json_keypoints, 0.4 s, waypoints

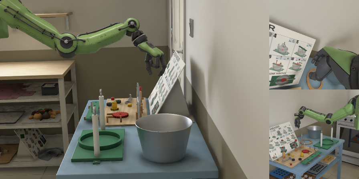R 606 -538 230, 0 0 -100, 46 -89 0, 31, tips 15 23 124, 23 70 126, 6 69 125, -10 40 66. Base. Camera -368 -1904 571, 52 82 -24, 84 -54 -3
{"arm": {"points": [605.7, -538.1, 350.1, 594.0, -515.6, 230.1, 617.6, -560.8, 230.2], "thumb": [14.9, 23.4, 124.2], "index": [23.5, 70.1, 125.7], "middle": [6.5, 68.7, 125.2], "ring": [-9.9, 40.4, 65.6]}, "base": [0.0, 0.0, 0.000]}

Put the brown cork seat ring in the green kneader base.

{"arm": {"points": [605.3, -538.0, 350.4, 584.5, -497.8, 230.3, 626.4, -578.4, 230.4], "thumb": [15.8, -12.1, 123.1], "index": [16.2, 104.9, 123.8], "middle": [5.8, 44.5, 78.7], "ring": [-9.7, 41.2, 64.9]}, "base": [0.0, 0.0, 0.001]}
